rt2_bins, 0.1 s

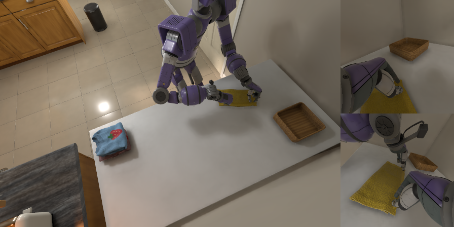R 376 -118 842, -12 20 -97, 81 58 2, 1, tips 15 34 125, 16 57 127, 6 43 74, -10 40 66. L 519 0 841, 28 -32 -91, -79 -61 -3, 3, tips 15 -34 124, 16 -60 125, 6 -44 74, -10 -40 66. Base. Camera 565 -756 1833, -37 30 -88, 75 66 -9

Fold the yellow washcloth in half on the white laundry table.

0 129 128 127 128 128 128 240 128 127 128 128 128 128 128 128 128 128 128 128 128 128 127 128 128 129 230 128 130 128 128 126 128 128 128 128 128 128 128 128 128 128
